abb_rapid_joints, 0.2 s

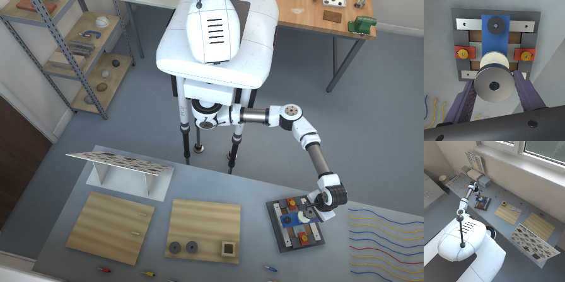R joints -100 101 87 77 79 95 73, 539 515 220, 1 -1 -100, -78 -62 0, 53. Torso joints 671. Base. Camera 888 141 1284, -48 -8 -87, -22 98 3
MoveAbsJ [-99.6,101.3,87.1,77.5,79.1,94.8,72.9], vmax, fine, tool0;
g_MoveTo 53.4;
Set_torso [671.4];
Set_base [0.0,0.0,0.0];

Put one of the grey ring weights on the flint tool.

MoveAbsJ [-99.7,101.0,87.3,77.7,79.3,94.5,72.8], vmax, fine, tool0;
g_MoveTo 43.4;
